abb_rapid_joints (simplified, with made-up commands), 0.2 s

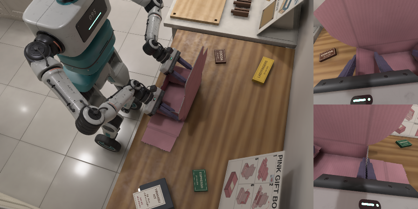R joints 72 29 -119 107 2 -74 115, 540 -124 29, 82 -1 -58, -1 -100 0, 2. L joints 37 28 -72 110 -6 -79 74, 536 90 63, 79 0 -61, -1 -100 -1, 67. Torso joints 385. Base. Camera 759 -615 1133, -27 41 -87, 92 38 -10
T_ROB_R: MoveAbsJ [72.0,29.1,-119.4,106.8,2.2,-73.9,115.3], v10, fine, tool0;
T_ROB_R: g_MoveTo 2.5;
T_ROB_L: MoveAbsJ [37.4,28.2,-71.5,109.9,-5.7,-78.8,74.1], v10, fine, tool0;
T_ROB_L: g_MoveTo 66.7;
Set_torso [385.4];
Set_base [0.0,0.0,0.0];

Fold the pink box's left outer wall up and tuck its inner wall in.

T_ROB_R: MoveAbsJ [71.0,29.1,-120.3,105.7,0.2,-72.5,116.2], v50, fine, tool0;
T_ROB_R: g_MoveTo 0.0;
T_ROB_L: MoveAbsJ [37.8,29.4,-71.8,109.8,-5.2,-79.8,71.9], v100, fine, tool0;
T_ROB_L: g_MoveTo 26.9;
Set_torso [384.6];
